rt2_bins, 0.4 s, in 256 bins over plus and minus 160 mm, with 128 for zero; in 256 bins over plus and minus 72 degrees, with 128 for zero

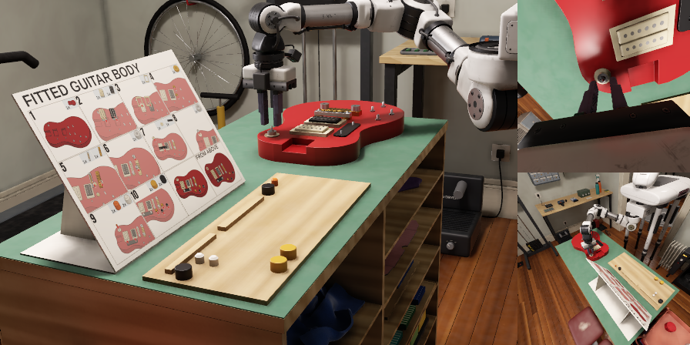R 728 8 960, 0 0 -100, -100 7 0, 23. Base. Camera 70 1304 1335, 45 -83 -32, -89 -46 -5

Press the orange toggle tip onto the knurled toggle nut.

0 96 191 132 128 128 142 203 128 128 128
